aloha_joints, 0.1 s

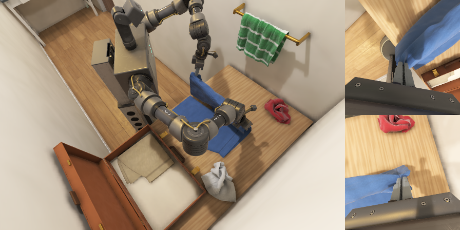R joints 111 57 -122 105 -53 -7 -75, 585 -404 944, 42 9 -91, 48 -87 14, 3. L joints 111 -1 -95 102 -70 31 4, 383 -47 1031, -24 -9 -97, -23 -96 14, 3. Torso joints 712. Base. Camera 261 -826 1927, -6 50 -87, 98 -12 -14
[1.942, -0.018, -1.661, 1.779, -1.228, 0.549, 0.063, 0.02, 1.940, 1.002, -2.126, 1.827, -0.925, -0.115, -1.315, 0.02, 0.712, 0.000, 0.000, 0.000]

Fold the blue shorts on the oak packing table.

[1.945, 0.010, -1.672, 1.800, -1.215, 0.546, 0.083, 0.01, 1.926, 0.963, -2.117, 1.794, -0.914, -0.099, -1.328, 0.02, 0.713, -0.003, 0.000, -0.020]
